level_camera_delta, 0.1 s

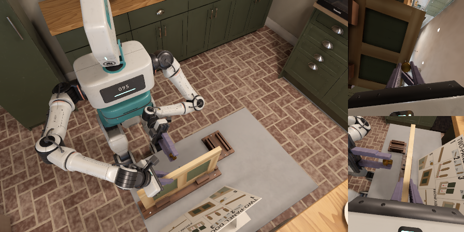R -40 912 302, 48 84 27, 49 0 -87, 19. L -20 909 401, 48 -1 -88, 37 -90 21, 30. Base. Camera 1171, -2 83 56, 100 2 0

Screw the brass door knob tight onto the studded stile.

R500502500500500500481 L508502483500499502470 B500500500
